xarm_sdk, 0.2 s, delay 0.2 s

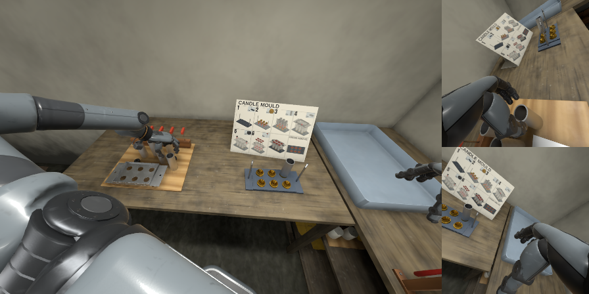R 514 -329 298, 0 -1 -100, 99 15 -1, 96, tips 17 -13 122, 29 106 123, 6 107 125, -18 107 121. L 441 480 129, -1 -1 -100, -87 48 0, 49, tips 17 -14 123, 27 -79 125, 6 -80 125, -13 -40 66. Base. Head 27 45. Camera 123 37 647, 63 32 -70, 46 -89 0
right.set_servo_cartesian([514.4, -328.7, 297.9, -179.7, 0.6, 98.5])
right.set_gripper_position(850)
right.move_thumb(16.9, -12.7, 121.9)
right.move_index(29.1, 106.0, 123.5)
right.move_middle(5.6, 107.1, 124.6)
right.move_ring(-18.0, 106.9, 121.0)
left.set_servo_cartesian([441.5, 479.7, 129.3, 179.8, -0.5, -119.0])
left.set_gripper_position(432)
left.move_thumb(16.5, -14.1, 123.3)
left.move_index(26.5, -79.4, 124.6)
left.move_middle(5.6, -79.5, 124.5)
left.move_ring(-13.1, -40.0, 66.5)
base.move(0.0, 0.0, 0.0)
head.move(27.1, 44.6)

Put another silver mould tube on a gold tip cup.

right.set_servo_cartesian([514.6, -328.7, 297.8, -179.7, 0.6, 98.5])
right.move_thumb(16.8, -12.7, 121.9)
right.move_index(29.1, 105.9, 123.5)
right.move_middle(5.6, 107.0, 124.6)
right.move_ring(-18.0, 106.8, 121.1)
left.set_servo_cartesian([440.4, 478.8, 109.7, 179.8, -0.4, -119.0])
left.set_gripper_position(433)
left.move_thumb(16.6, -14.5, 123.3)
left.move_index(26.9, -79.4, 124.6)
left.move_ring(-13.3, -39.9, 66.6)
base.move(0.0, 0.1, 0.0)
